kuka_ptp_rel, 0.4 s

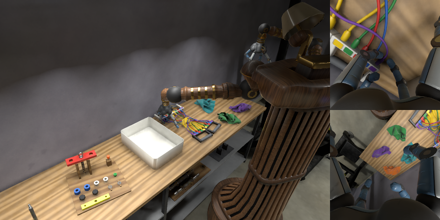R joints 47 107 -70 113 113 -100 43, 570 -152 526, 0 0 -100, 88 47 0, 163, tips 0 -148 155, 79 1 179, 0 35 132, -80 0 179. L joints 73 82 -117 85 86 -60 42, 618 579 19, 3 -6 -100, -88 -47 0, 163, tips 0 149 155, 18 -2 179, 0 -34 132, -17 3 177. Torso joints 400. Base. Camera -903 1095 1170, 80 -26 -54, -28 -96 5

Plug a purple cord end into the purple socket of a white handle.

R: GRIP(162.7)
L: PTP_REL {A1 0.31, A2 0.10, A3 -0.05, A4 0.58, A5 -0.19, A6 0.01, A7 0.30}
L: SET_index({index_x -10.3, index_y 5.5, index_z -1.5})
